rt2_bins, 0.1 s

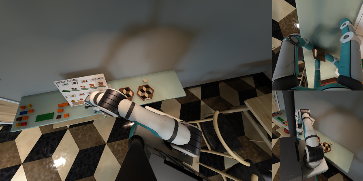R 61 626 12, 0 0 -100, 96 -28 0, 45, tips 0 -32 134, 93 -30 143, 19 24 133, -18 24 133, -100 -32 140. Base. Camera -5 216 936, 38 16 -91, 40 -92 0

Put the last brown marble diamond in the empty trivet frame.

0 128 128 128 128 128 128 179 128 127 129 128 128 128 129 129 128 127 129 128 128 128 128 128 128 128
